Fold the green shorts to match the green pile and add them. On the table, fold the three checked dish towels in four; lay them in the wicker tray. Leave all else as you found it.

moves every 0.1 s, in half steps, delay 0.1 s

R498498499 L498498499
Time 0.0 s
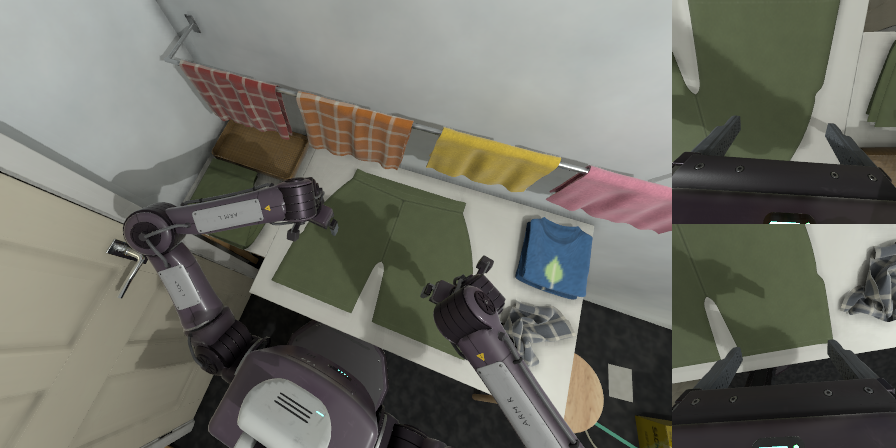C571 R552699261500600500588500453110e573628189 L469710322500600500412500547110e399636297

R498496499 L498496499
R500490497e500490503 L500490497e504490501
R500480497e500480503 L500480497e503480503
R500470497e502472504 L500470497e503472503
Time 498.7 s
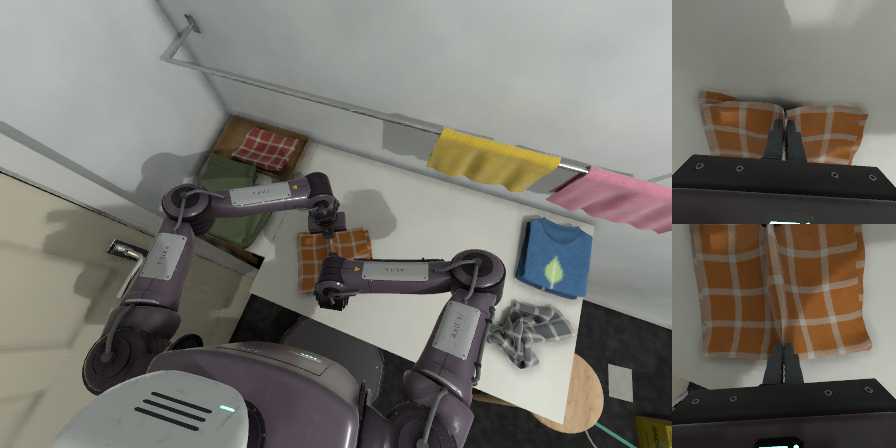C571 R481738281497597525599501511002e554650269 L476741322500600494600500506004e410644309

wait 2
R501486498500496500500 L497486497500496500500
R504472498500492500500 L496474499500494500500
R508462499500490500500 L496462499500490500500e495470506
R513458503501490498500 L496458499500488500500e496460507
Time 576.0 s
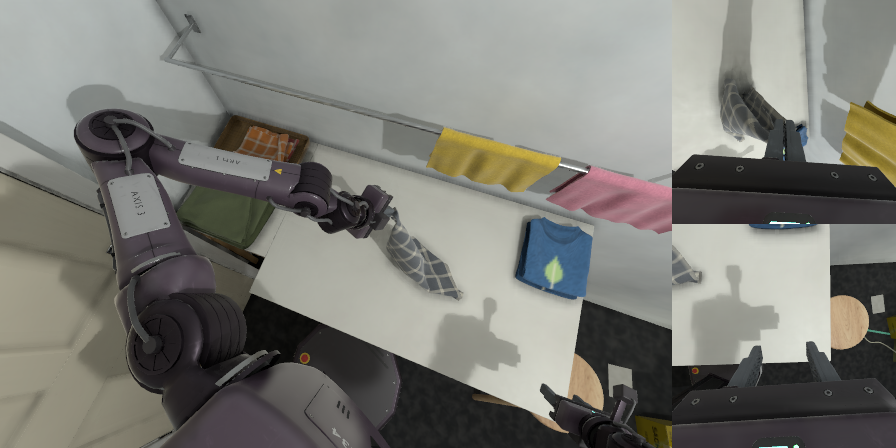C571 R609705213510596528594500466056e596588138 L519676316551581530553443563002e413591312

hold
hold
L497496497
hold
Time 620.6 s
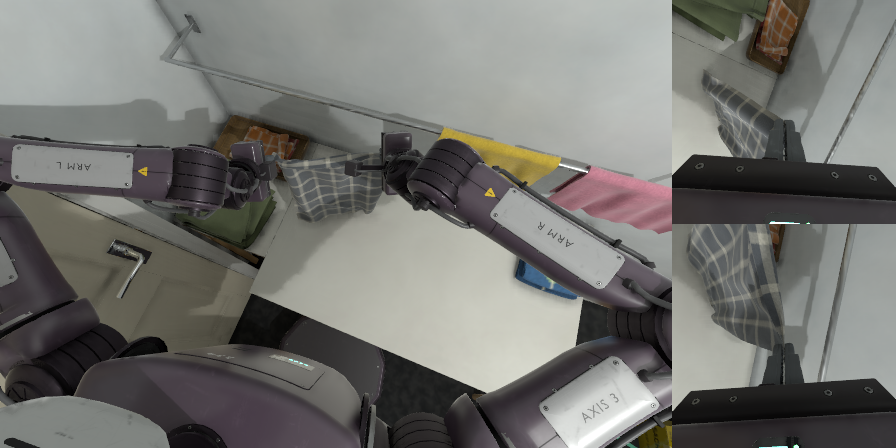C571 R515648340488574566500433574002e581590246 L451648340508574566500433575002e377571298

R501526466 L500524463497496503500e540474503
R501528456496500499500 L501526456496496505500e541476504
R501526450490500499500 L500526452492498503500e531486504
R499522446486500501500 L498522448486498501500e516496503
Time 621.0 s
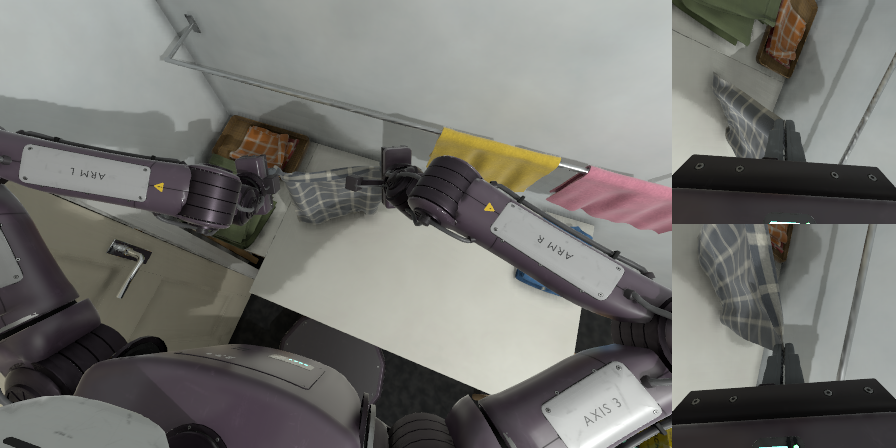C571 R515654333488575565500435576002e583592244 L451654333505576565500435576002e385565298

R498518445484500500500 L498518445483500501500e505504504
R496516444483500498500 L497518442482500500500e501516508
R496516444482500500500 L496518444482500500500e498518509
R498520448482500500500 L499520446484500500500
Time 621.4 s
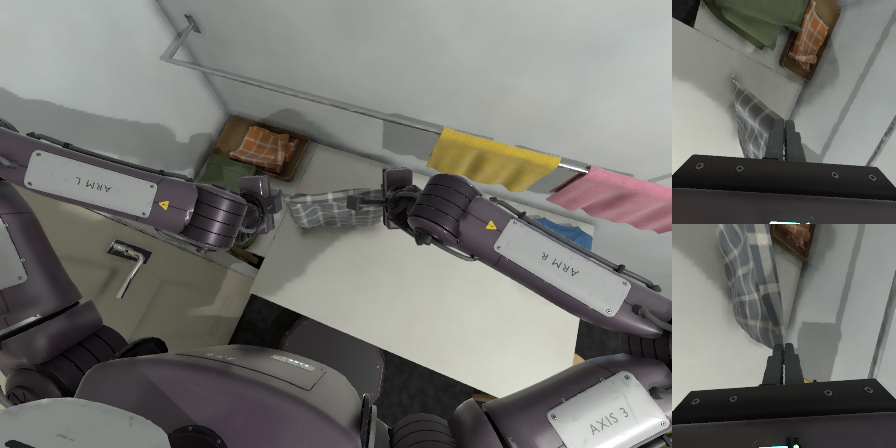C571 R515658321488582556500444583002e584592241 L451658321504583555500445583002e387565299

R499524449484500500500 L501524448484500500500
R499528449484500500500 L501528450484500500500
R500532452484500500500 L500532452484500500500
R498536453484500500500 L498536453484500500500
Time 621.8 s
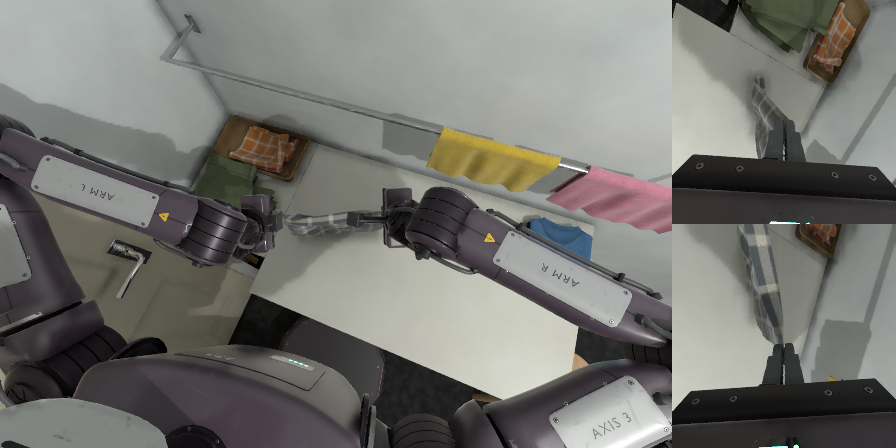C571 R515664310488588545501455589002e585592240 L451664310504589545500455589002e388568301

R497538455484500500500 L498538456484500500500
R499538459487500499500 L497538458487500499500
R499540462487500499500 L497540460487500499500e512520511
R499540462487498499500 L499540462487500499500
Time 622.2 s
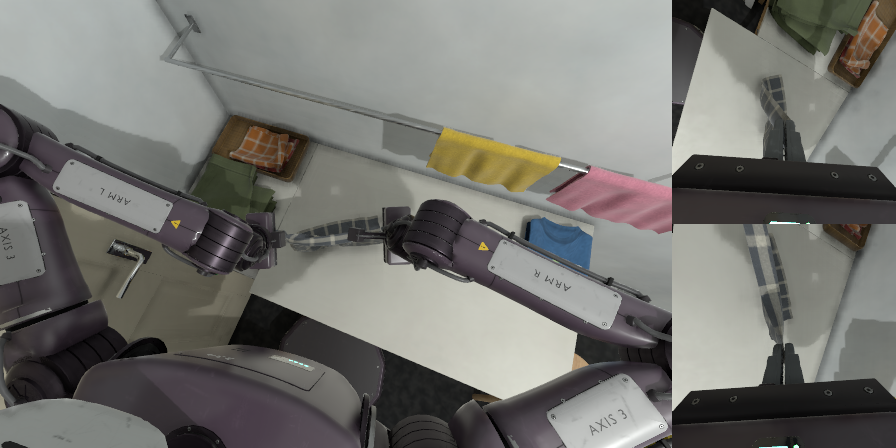C571 R515672301488593535501465594002e585595239 L451672301504594535500465594002e390573303

R498542463489498501500 L500540463490500499500
R498542463490500499500 L498544463490500499500
R498542463490500499500 L498544463489500501500
R498542466490500499500 L499542465489500501500
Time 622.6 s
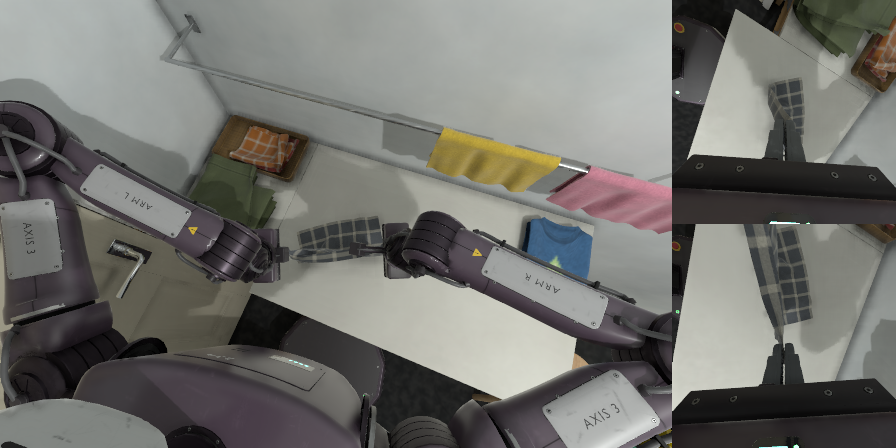C571 R515682293488596527500473596002e586599239 L451682293504596527500473596002e394579306

R499542465489500501500e497508503 L498542466490500499500
R499542465489500501500e500512503 L499542465490500499500
R499542467492500501500e497518500 L499542465490500499500
R499542467492500501500 L499540467490500499500
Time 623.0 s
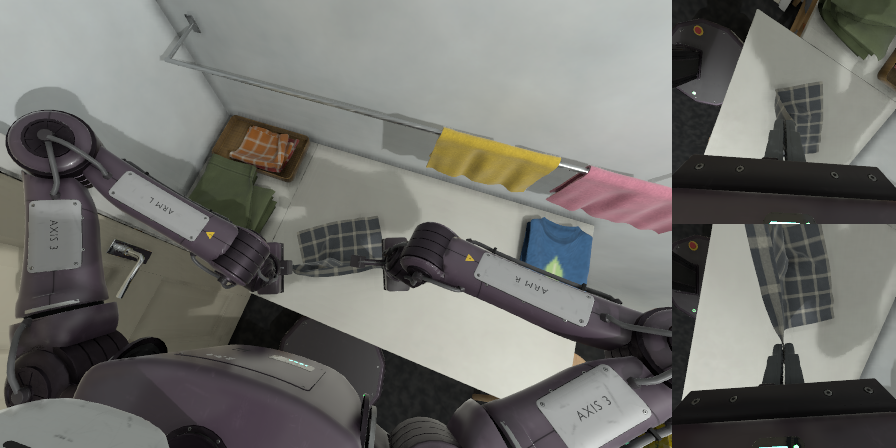C571 R515690287488597520500480598002e586602239 L451691287504598520500480598002e397586309

R498532475493500499500 L498532475493500499500
R499522480496500499500 L497522482496500499500
L498510490
R498500496
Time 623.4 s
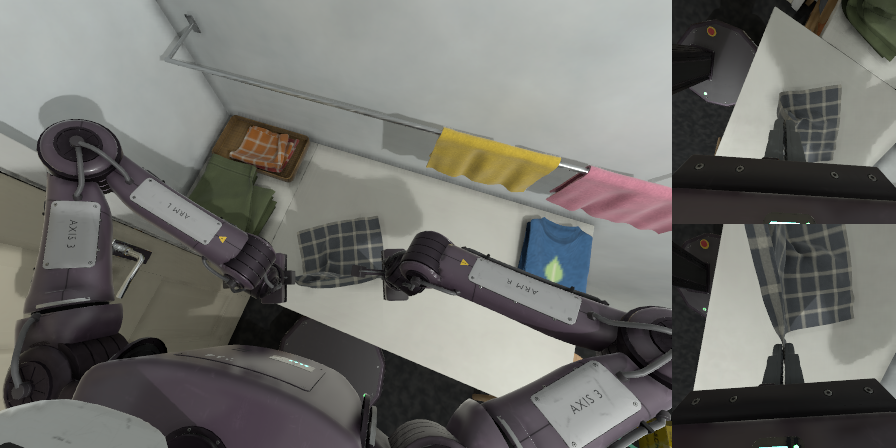C571 R515699280488598514500486599002e585605239 L451699280504599513500487599002e399593310

hold
L497500497
hold
hold
R497498500
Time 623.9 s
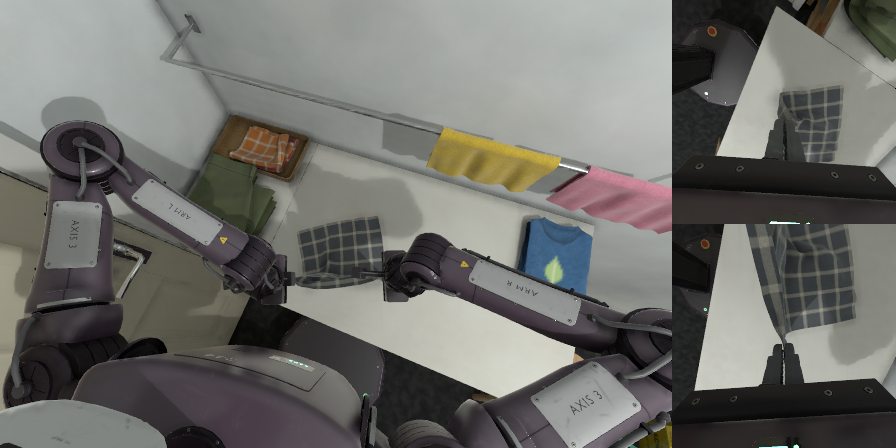C571 R515700280488598514500486599002e585605239 L451700280504599513500487599002e399593310

L497500500
hold
hold
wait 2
R504506495497496500500 L506508484497496500500
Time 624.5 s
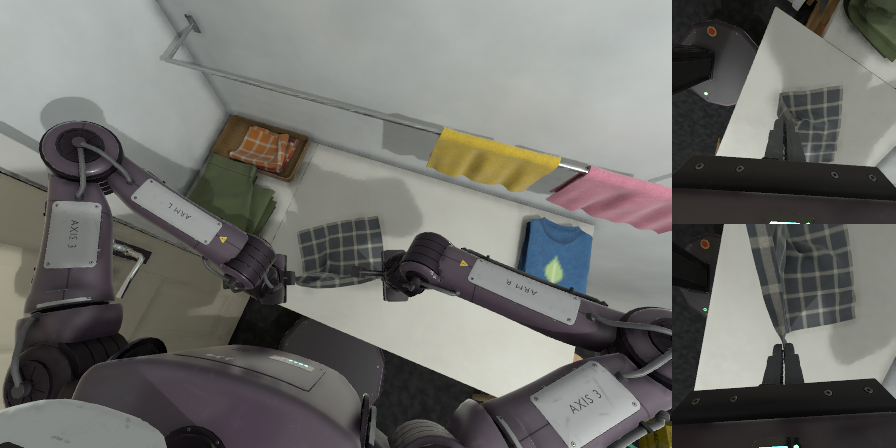C571 R515699280488598514500486599002e585605239 L451700280504599513500487599002e398593310

R511514494496492499500 L514520469497492500500
R517520493496488499500 L519526463497488500500e549530505
R517524496496484499500 L520530465496484499500e541530501
R514524499496484499500 L517530475496484499500
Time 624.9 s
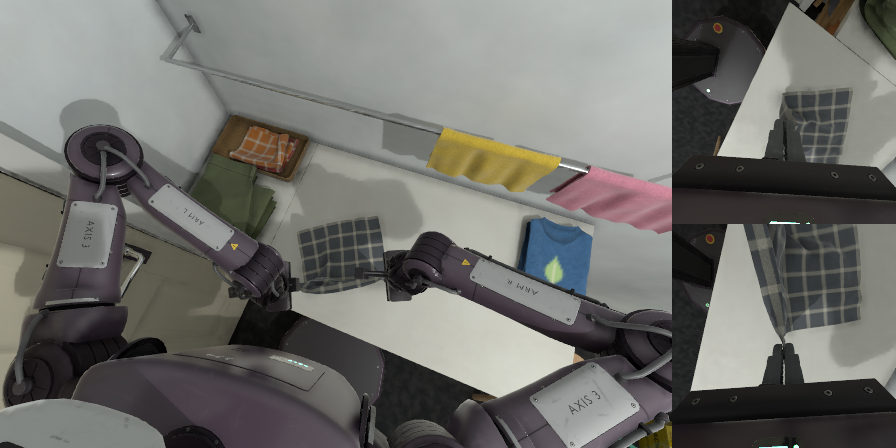C571 R517702280488599511496488599002e586606238 L453703276503599512496488599002e405598311

R508522507496484499500 L509528487496486499500
R501522517497490500500 L502524501496490499500
R499522528 L497520516
R496520539 L495518530
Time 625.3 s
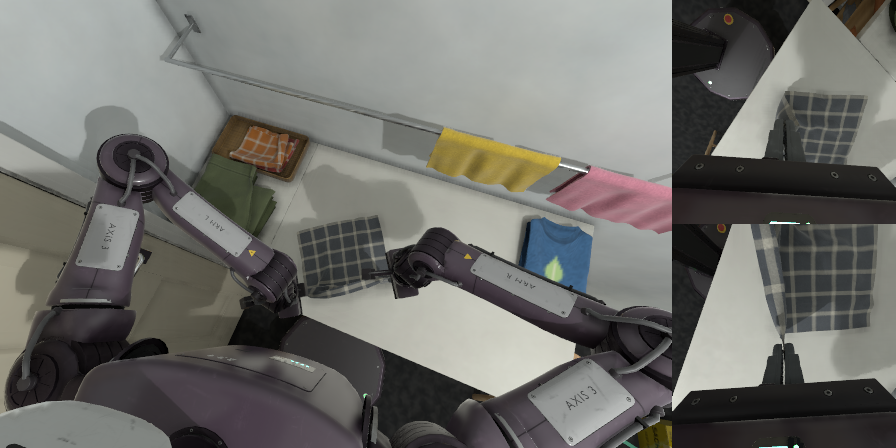C571 R520708281487599506484492598002e585607240 L457710272502600509484492598002e409603311

R494520543e480504538 L497516540
R492520543 L494518540
R493520542503500500500 L494520537503500500500
R491522537 L493520536
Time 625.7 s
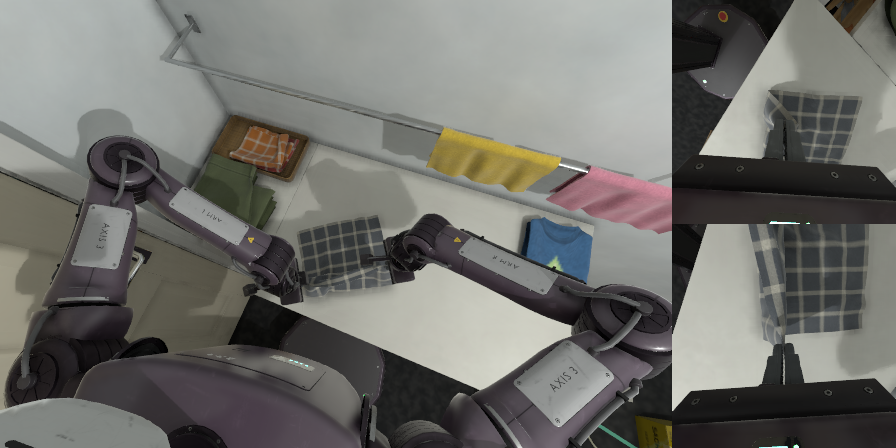C571 R519713291487599506484492598002e581609247 L456714280502600508484492598002e404604310

R491522537504500501500 L493520536503500500500
R491522537 L491522535503500500500e474520496
R491522537503500500500 L491522535503500500500e473524495
R491522537504500498500 L491524535504500501500
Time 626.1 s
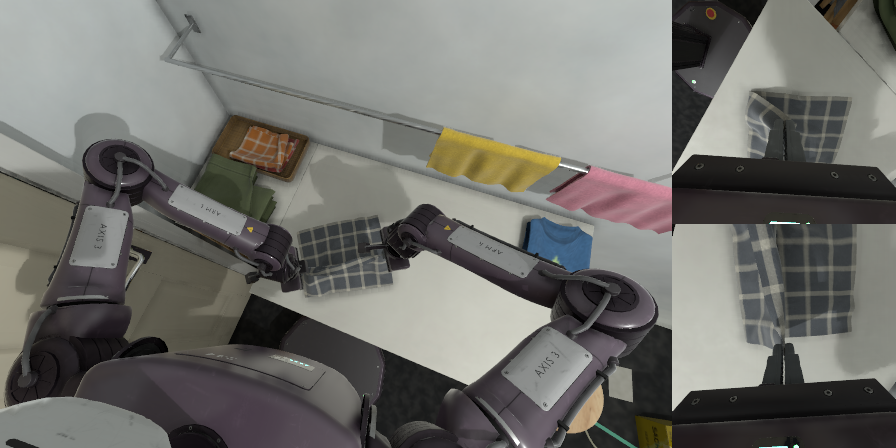C571 R518718300486599508484490598002e577612253 L455719289502599510484490598002e400607310

R493524536 L491524535e486520495
R493526536504500501500 L492524533503500500500e475530492
R493526536 L494526532e484522494
R492528533 L494528532503498500500
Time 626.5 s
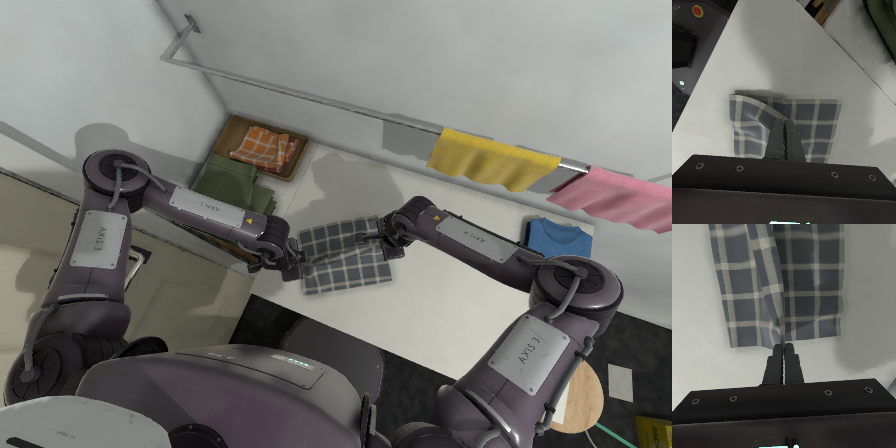C571 R516723307486599510484488598002e572616258 L453724296502599512484488598002e395612309

R494528532503500500500 L494528532
R494528534 L495528530503500500500e492524493
R494528534503500500500 L493528529e487530491
R492528533 L491528532503500500500e492524493
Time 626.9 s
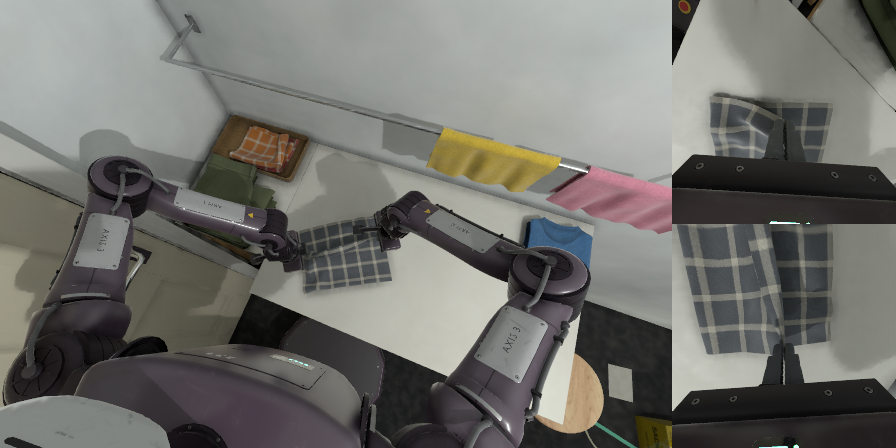C571 R515730316486598511484486598002e566620263 L452731304501599514483487598002e394616308

R492530530 L492528533
R494528532 L494528532
R495528530 L495526530501500498500
R496522523 L496520523
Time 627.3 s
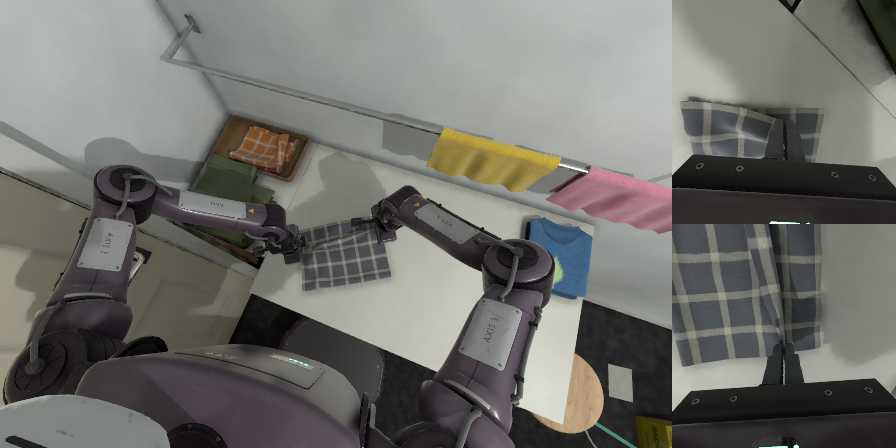C571 R513738324486598512484486598002e559624267 L450738312501599515484486598002e393620307

R498514514 L497514516
R499506504
hold
hold
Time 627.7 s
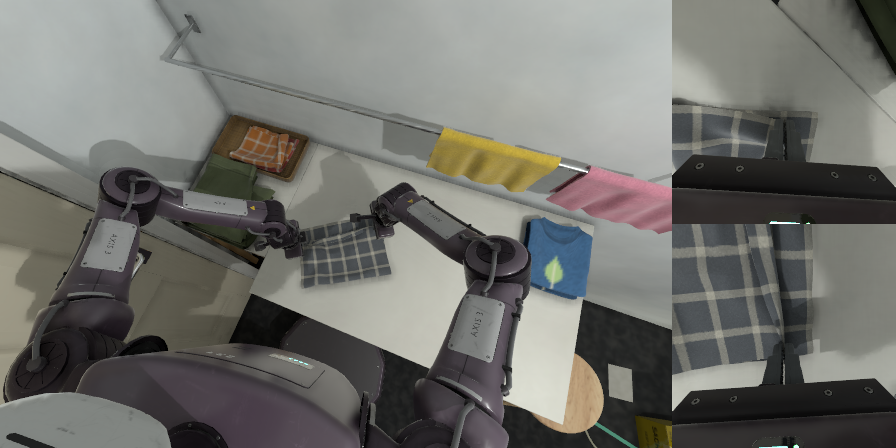C571 R513742328486598512484486598002e554627269 L450742316502599515484485598002e394621306

hold
R500498500
hold
hold
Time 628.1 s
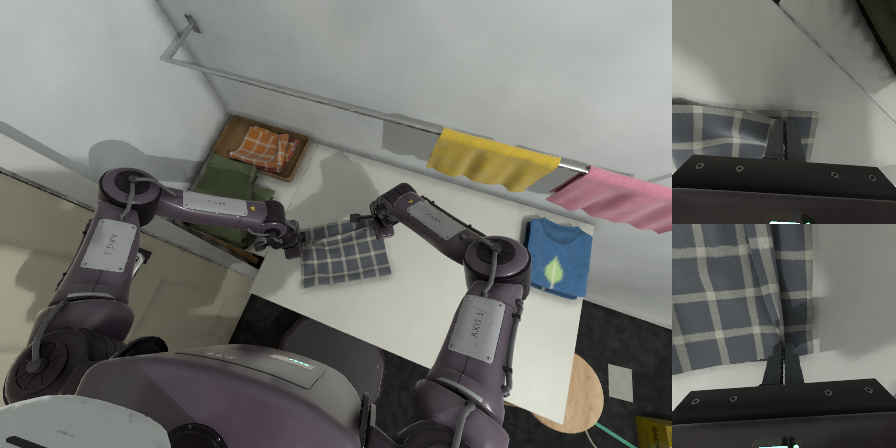C571 R513742328486598512484485598002e554627269 L450742316502599515484485598002e394621306

L501498498
hold
hold
hold
hold
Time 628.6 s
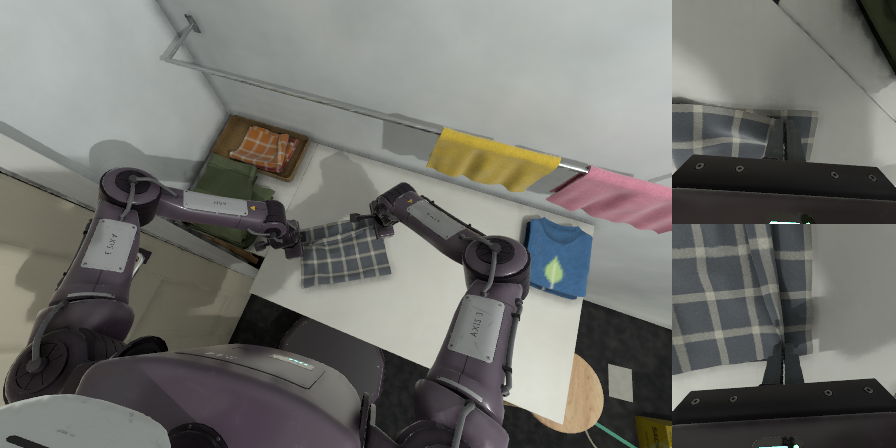C571 R512742329486598512484485598002e554627269 L450742316502599515484485598002e394621306

hold
R499506502 L500506500
R499512507 L500514503
R498514509 L500516503
R498514509 L499514502
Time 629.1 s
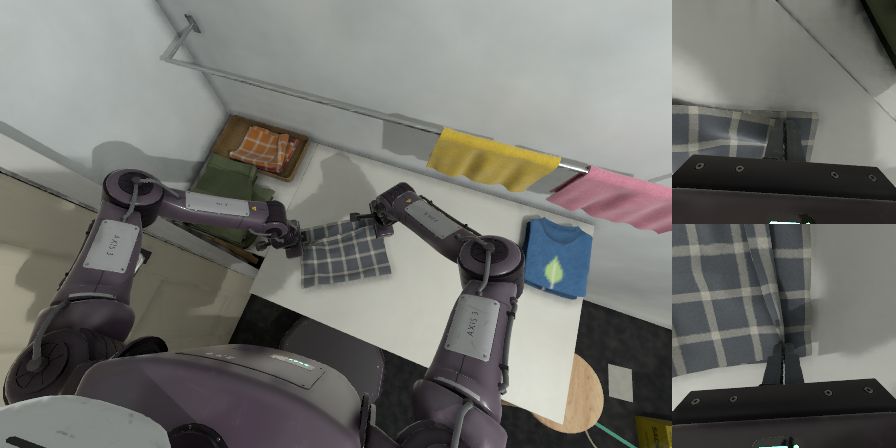C571 R512744330486598512484485598002e552628270 L450744317502599515483485598002e394622306

hold
hold
R500498497
L501500498
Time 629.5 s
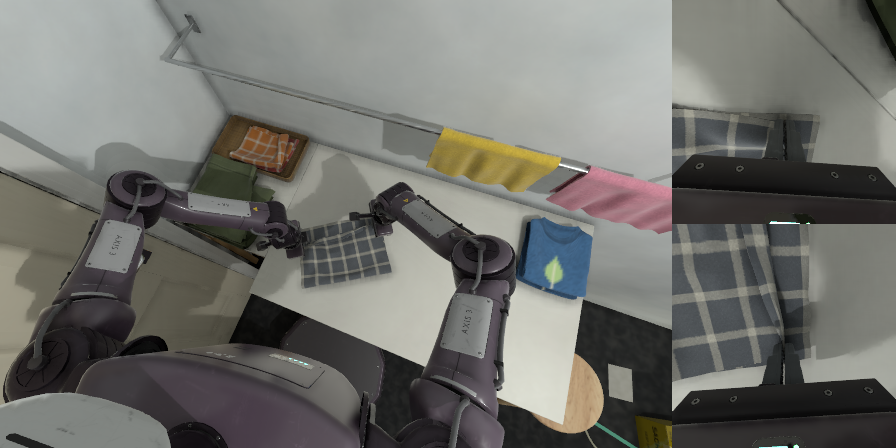C571 R512745331486598512484485598002e550630270 L450745317502599515484485598002e395624306

R500498497502498501500
hold
L498498499
hold
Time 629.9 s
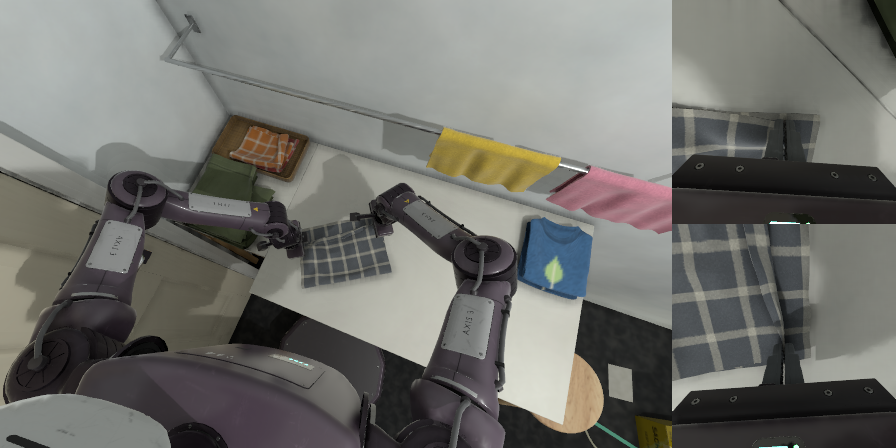C571 R512745331485598513483485597002e551630270 L450746317502599515484485598002e395624306

hold
hold
R503500497
hold
R501498496
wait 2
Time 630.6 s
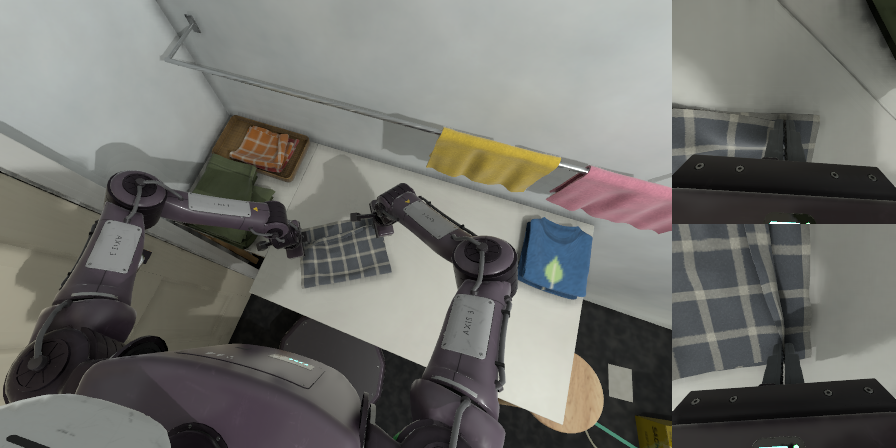C571 R512745331485598513483485597002e551630270 L450746317502599515484485598002e395624306

R500498497500500500515 L500498497500500500515
R500498497500500500513 L500498497500500500513
hold
hold
hold
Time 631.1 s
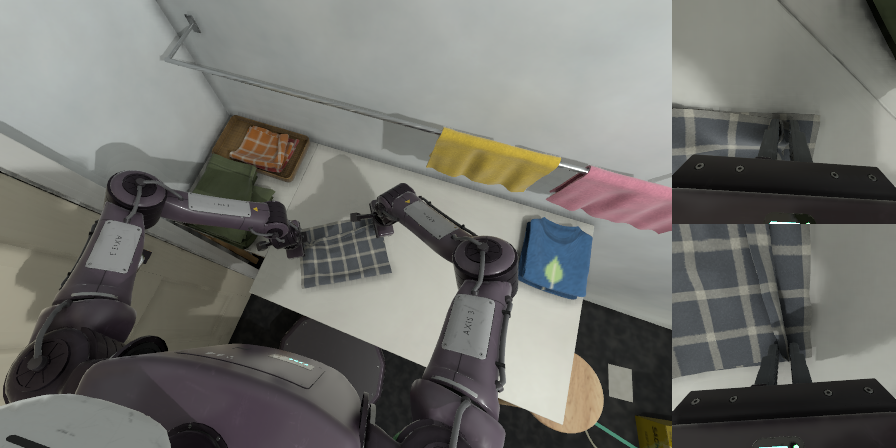C571 R512745331485598513483485597016e551630270 L450745317502599515484485598015e395624306

hold
R498498499500500500515 L498500499500500500516
hold
hold
hold
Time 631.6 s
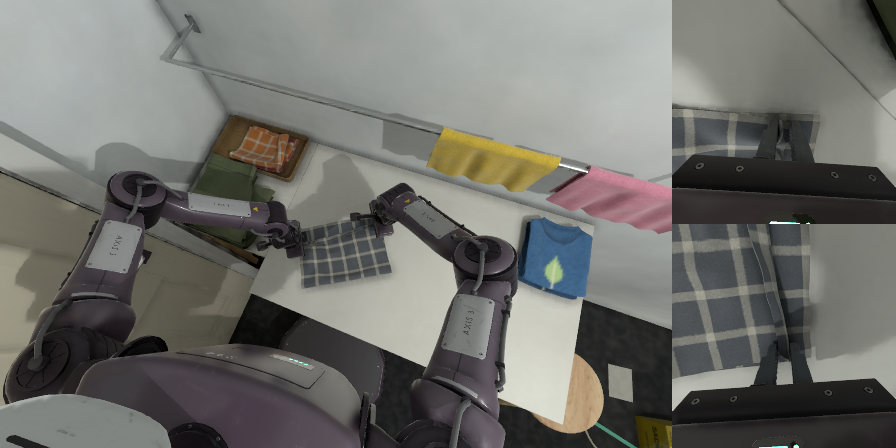C571 R512745331485598513483485597015e551630270 L450746317502599515484485598015e395624306

hold
hold
hold
hold
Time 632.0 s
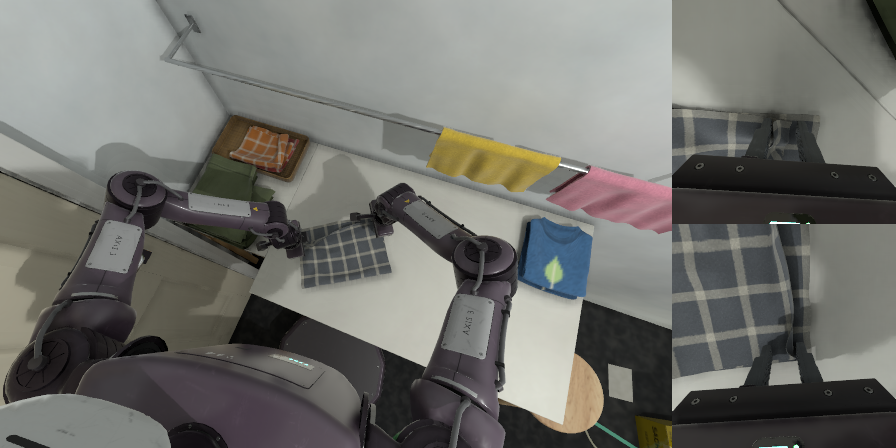C571 R512745331485598513483485597030e551630270 L450746317502599515484485598031e395624306

hold
hold
R499496507 L498496509
R497492519 L494492519
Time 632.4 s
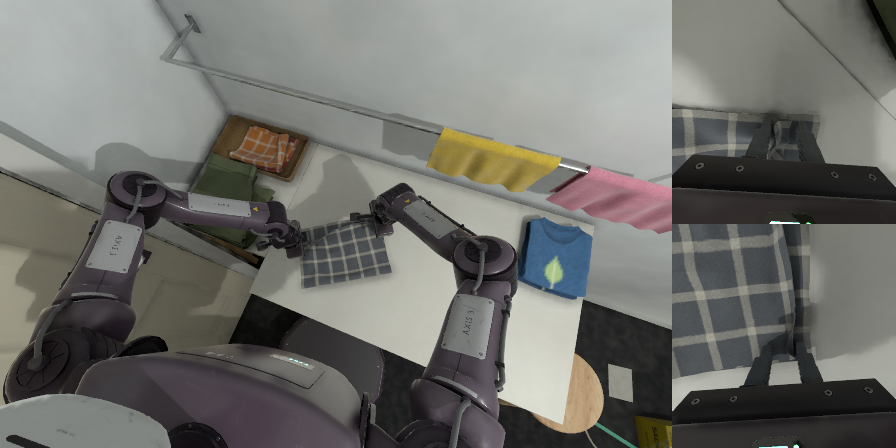C571 R512745331485598513483485597030e551630270 L450746317502599515484485598031e395624306

R495486524 L495486524
R493482523 L497482524
R493476518 L500478521
R494472510501500498503 L502472515
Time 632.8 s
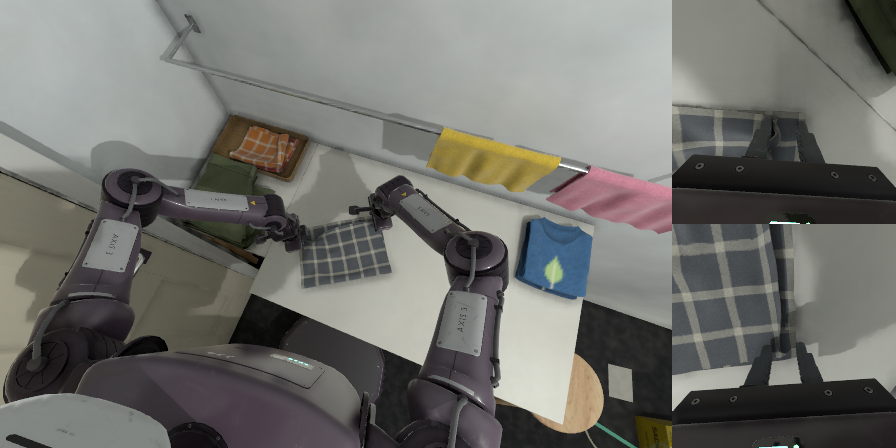C571 R511743336485598513483485597030e547629272 L449743322502599515484485598031e394622306

R495466506 L505464512
R497462503e501476508 L505462510
R500468500 L503468505
R498476499 L502478501
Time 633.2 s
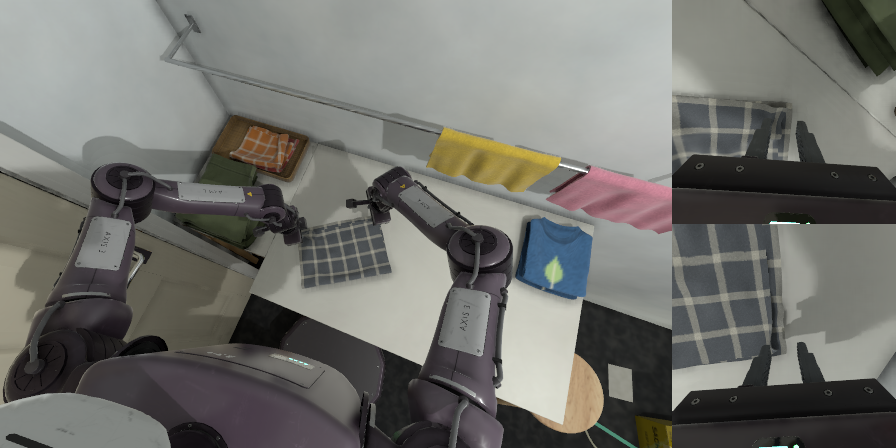C571 R510736338486598513483485597033e548625273 L450736326502599515484485598031e393618307

R498488499 L501488498
hold
R500498497
hold
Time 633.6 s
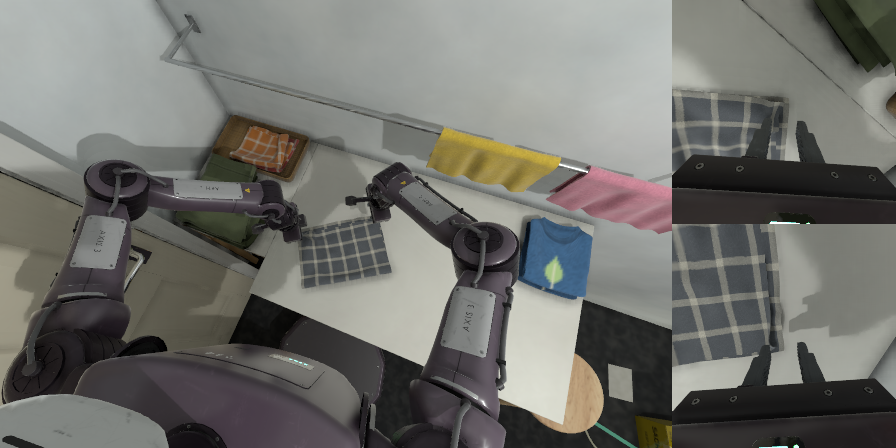C571 R510733339486598513483485597033e549623273 L450733326502599515484485598031e392616307

R500496494500502500500 L498498499500502500503
R499494486499510502500 L503496500500508500500
R498490475499518502500 L509492502499516502504
R498490463499526504500 L514490505499526502500
